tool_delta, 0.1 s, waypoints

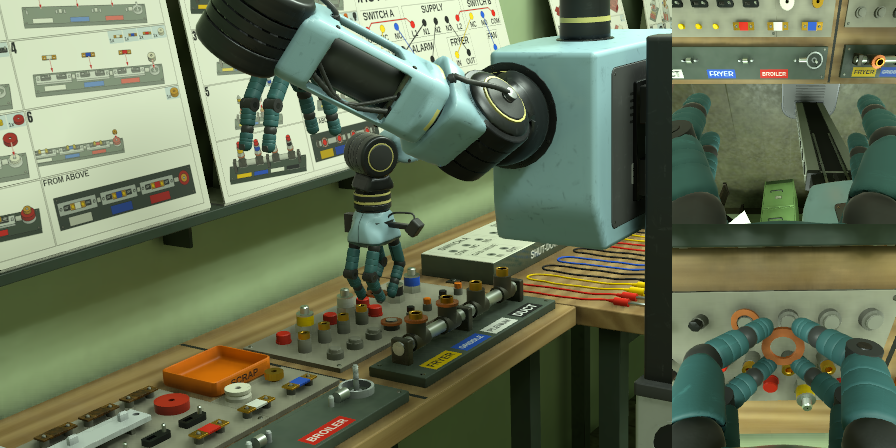R 36 518 1722, -1 100 0, -60 0 -80, 13, tips 19 -16 131, 19 14 131, -19 13 131, -19 -14 131. L -68 209 1403, 0 100 0, 60 0 80, 112, tips 19 66 131, 19 -66 131, -19 -66 131, -19 66 131. Base. Camera 597, -1 23 97, 100 5 0

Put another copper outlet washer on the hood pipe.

R588404474500501499487t500504499i500491497m500492497r500509497 L500500500500500500500 B500500500
